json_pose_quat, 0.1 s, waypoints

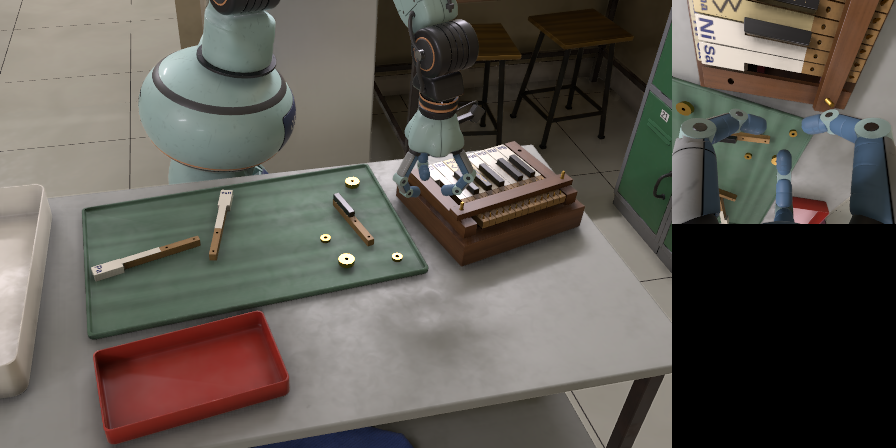R 320 -414 107, 0 0 -100, 14 -99 0, 43, tips 0 -29 133, 26 15 133, -25 15 133. Base. Camera 192 -1398 818, -2 78 -63, 100 4 1
{"arm": {"position": [0.320, -0.414, 0.107], "rotation": [0.002, 0.997, 0.072, -0.001], "gripper": 0.043, "thumb": [0.000, -0.029, 0.133], "index": [0.026, 0.015, 0.133], "middle": [-0.025, 0.015, 0.133]}, "base": [0.000, 0.000, 0.000]}

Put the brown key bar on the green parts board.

{"arm": {"position": [0.370, -0.413, 0.117], "rotation": [0.002, 0.991, 0.133, 0.002], "middle": [-0.026, 0.015, 0.133]}, "base": [0.000, 0.000, 0.001]}
